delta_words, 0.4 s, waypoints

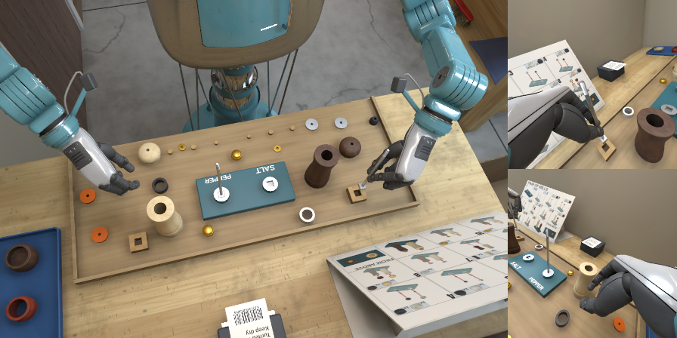R -209 672 284, 38 91 16, 41 -1 -91, 9, tips 15 30 125, 15 64 125, 7 44 73. L 265 687 296, -42 91 3, 7 0 100, 0, tips 15 -35 125, 17 -51 125, 6 -43 67. Base. Camera 819, 3 91 41, 100 -4 0

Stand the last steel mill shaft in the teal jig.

R left 83 down 71 away 5 tipnear 1 ccw 1 open 1i500500500m500500501 L left 61 up 86 away 5 tipaway 0t501492498i501502499m500500500 B500500500
